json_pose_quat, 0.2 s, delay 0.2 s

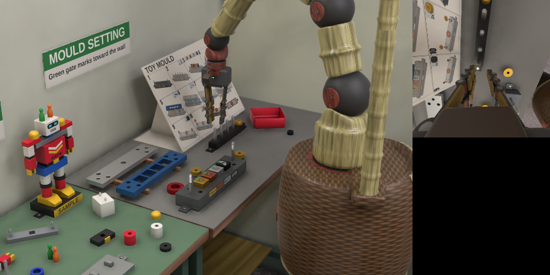R 438 -415 121, 0 1 -100, -98 21 1, 27. Base. Camera 150 1698 1017, 14 -90 -42, -99 -15 0
{"arm": {"position": [0.438, -0.415, 0.121], "rotation": [0.001, -0.627, 0.779, 0.005], "gripper": 0.027}, "base": [0.000, 0.000, 0.000]}

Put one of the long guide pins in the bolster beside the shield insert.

{"arm": {"position": [0.442, -0.427, 0.102], "rotation": [0.002, -0.632, 0.775, -0.001]}}
